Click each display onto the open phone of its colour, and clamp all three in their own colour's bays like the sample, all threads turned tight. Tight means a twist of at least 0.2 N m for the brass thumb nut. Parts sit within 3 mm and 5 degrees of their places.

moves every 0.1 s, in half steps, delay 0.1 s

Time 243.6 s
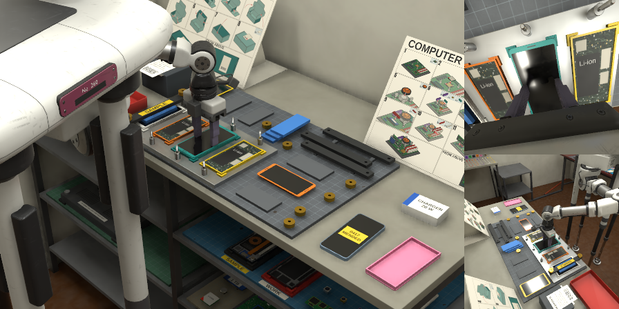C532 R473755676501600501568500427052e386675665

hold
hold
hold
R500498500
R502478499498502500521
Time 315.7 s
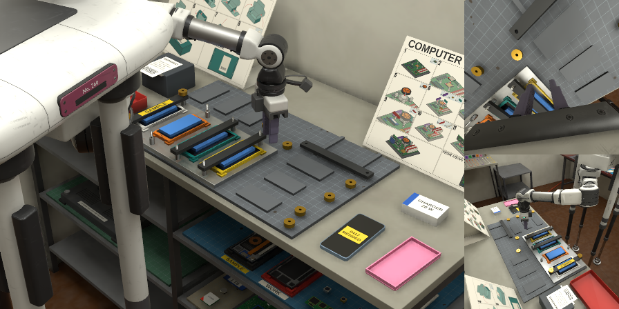C532 R517743658500600501522501402031e431669671

R561500492500540498500
R561500492500542500500
R563500492500542500500
R564500490500540500500
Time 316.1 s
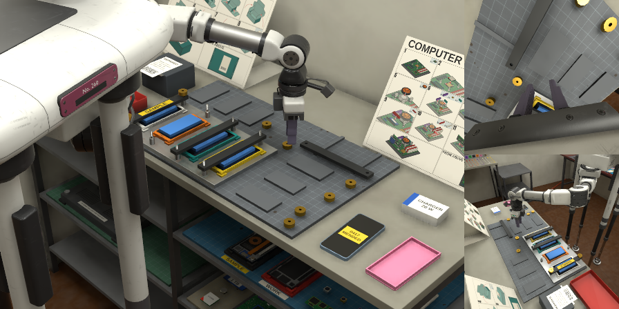C532 R528743656500600501497501400031e440671671

R563500492500540498500
R561500492500540498500
R561500492500542500500
R562500490500542500500
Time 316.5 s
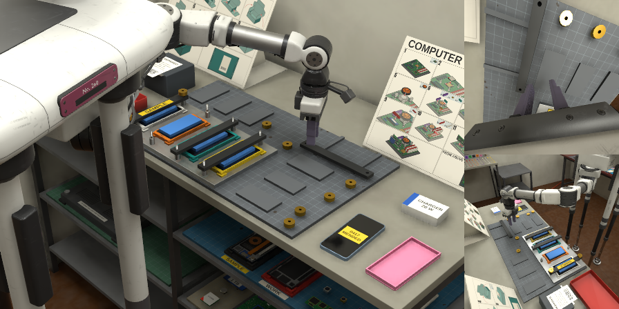C532 R542743654501600501465501406031e455674667

R561502492500540500500
R553512494500540500500
R542522495500538500500
R530534497500532498500
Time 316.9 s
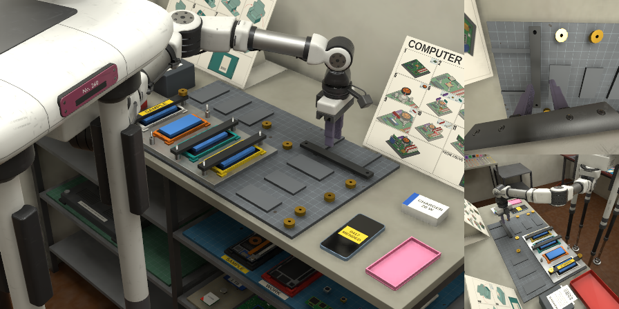C532 R553744653500600500443500418031e464677663

R517540498500524498500
R506534499500516498500
R502522500500510500500
R500512500
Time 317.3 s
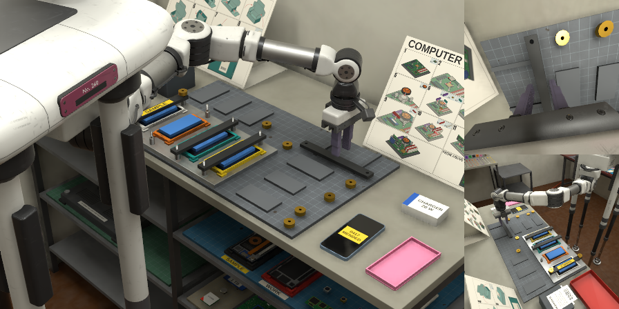C532 R557751652501600500429501430031e468681662

hold
hold
hold
R500510500
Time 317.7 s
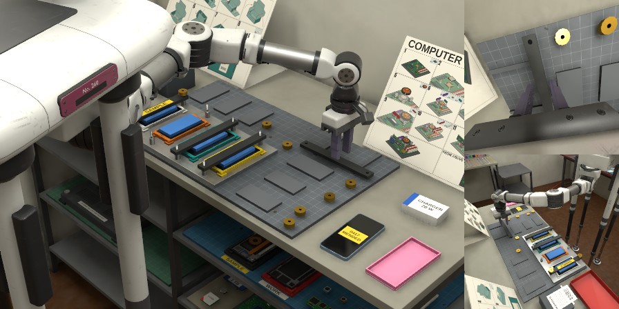C532 R557753652500600500427501431031e468682662

R502520500500498498500
R502524500
R500518500
R500514500
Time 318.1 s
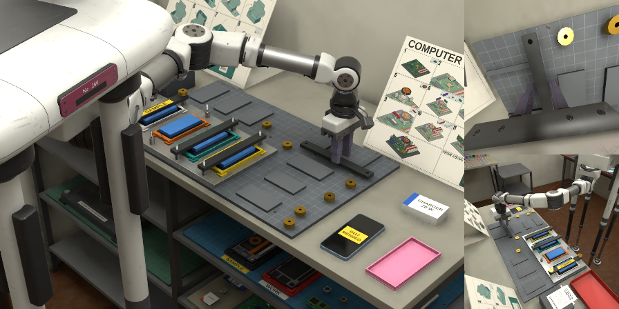C532 R557756652501600501428501431031e468684662

R500512500
hold
hold
hold
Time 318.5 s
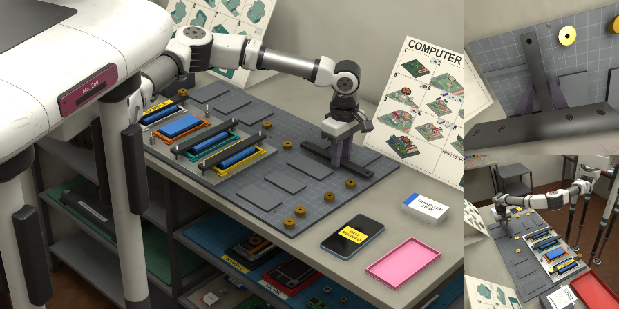C532 R557758652501600501428501431031e468685662

R500500500500500500493
hold
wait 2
R500500500500500500493
hold
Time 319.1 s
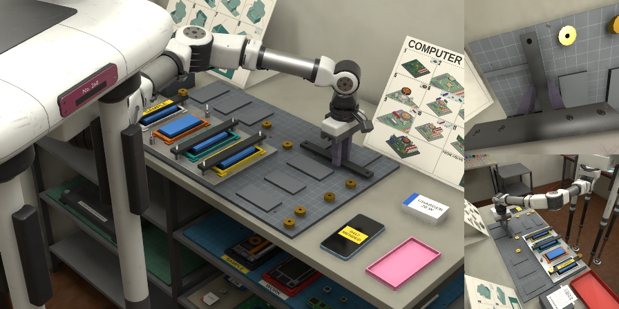C532 R557758652501600501428501431023e468685662

R500500500500500500493
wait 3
R500486500
R500470500
R500446500
R496430501
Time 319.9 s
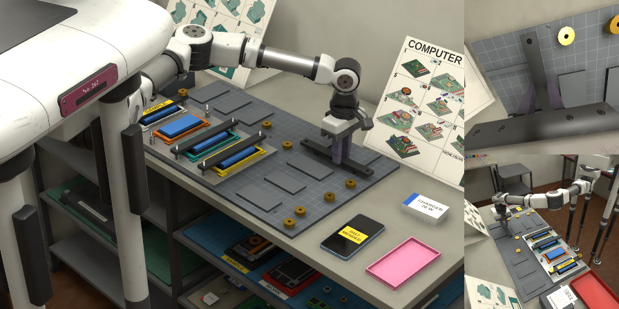C532 R557754652501600501428501431023e468682662

R479428510500492502500
R461442520500482502500
R435466530500472500500
R419486539500466500500
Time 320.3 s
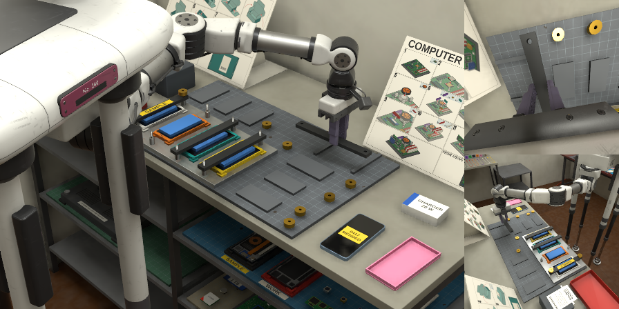C532 R553743654501600500432501427023e464677664

R410498543498462500500
R408500542498462500500
R408500542500462500500
R408500542500460502500
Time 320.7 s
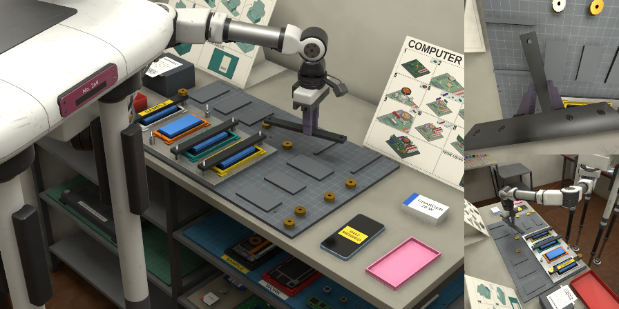C532 R536741662502600500452501412023e446673670

R408500542500460502500
R408500542500462502500
R408500542500462500500
R408500542500462500500e410496498
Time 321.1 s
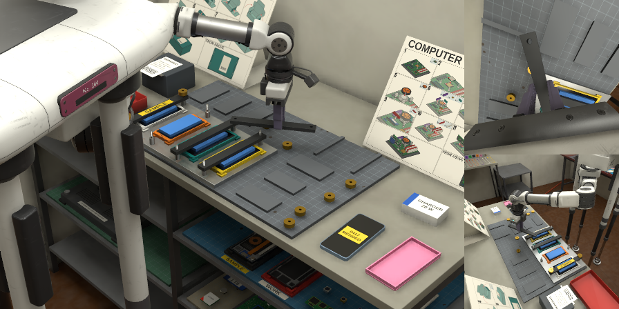C532 R515741672501600501481501402023e423670672

R408500542500460500500
R408500542500462502500
R408500542500462502500
R408500542500462500500
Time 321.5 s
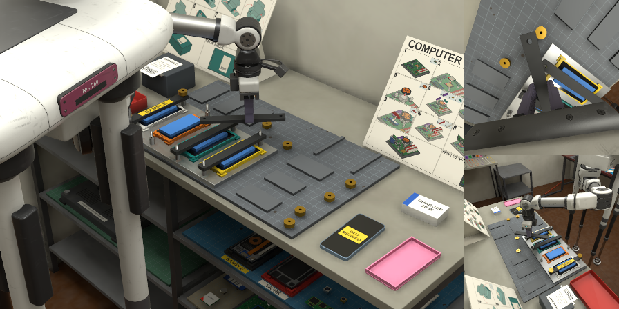C532 R498741679501600501505501400023e409669671

R408500542500460500500
R408500542500460500500
R410500541500462502500
R415500540500464502500
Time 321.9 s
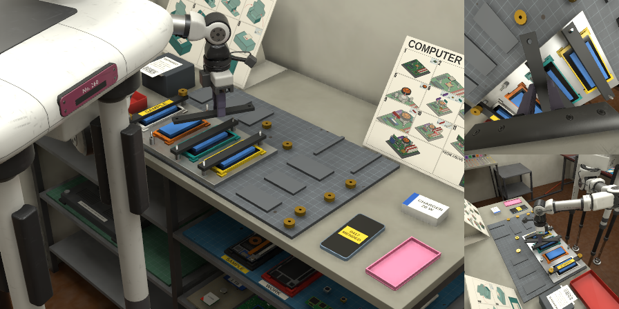C532 R477741689501600501536501407023e389667665

R424502536500466500500
R433504532500470500500
R449512523500470500500
R465520517500470500500
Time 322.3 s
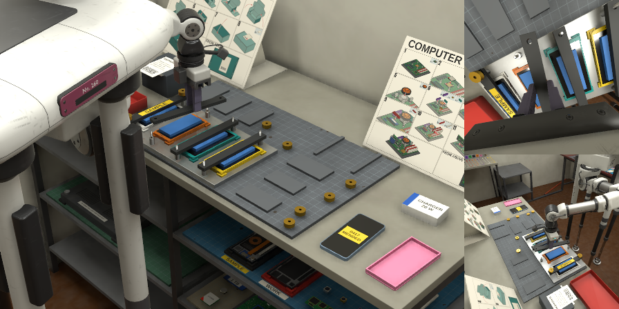C532 R464742695501600501554500416023e382667661

R482522508500476500500
R491518504500482502500
R498510501
hold
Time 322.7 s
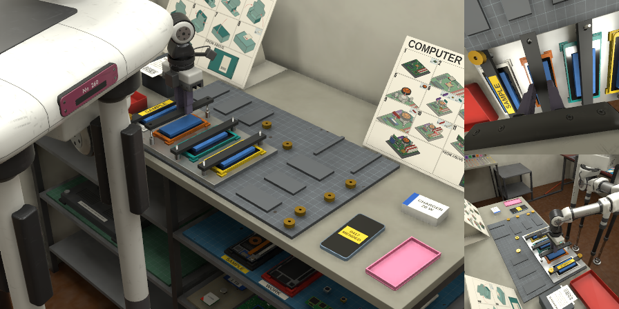C532 R459745697500600501568500426023e379668659

hold
hold
R500502498502500499500
R499506498
R499508498
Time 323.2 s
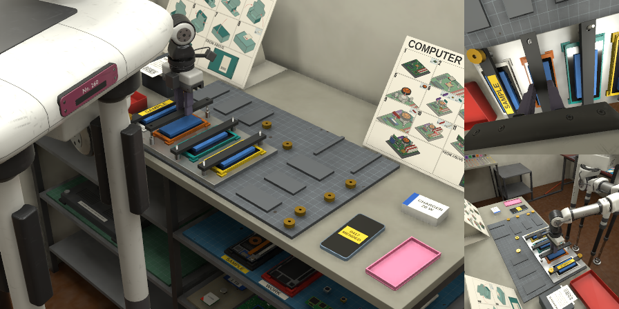C532 R459746697500600501569501427023e379668660

R500508500
R502510500
R500514500
R500516500
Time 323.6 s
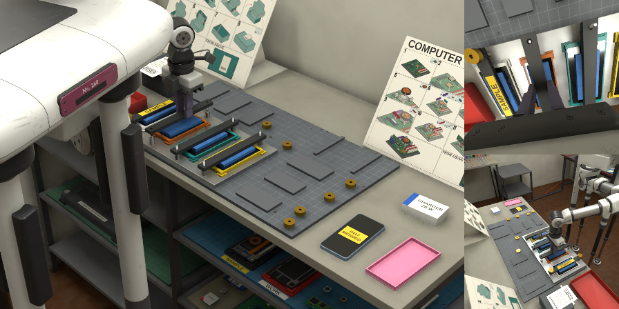C532 R459748697501600502569501427023e379669660

R500518500
R500516500
R500514500
hold
